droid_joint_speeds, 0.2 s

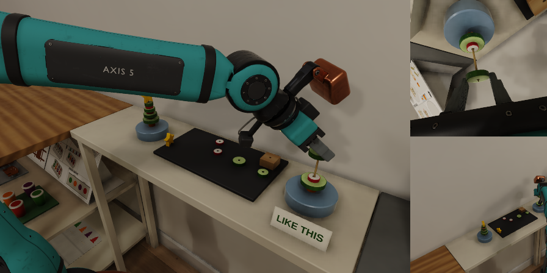R joints 50 -18 121 1 31 -1, 428 -430 140, 48 -55 -69, 76 65 1, 39. Camera -76 -454 429, 76 43 -49, 48 -87 -3

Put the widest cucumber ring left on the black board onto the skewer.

[-0.01, 0.04, 0.21, 0.00, -0.25, 0.00, 0.73]
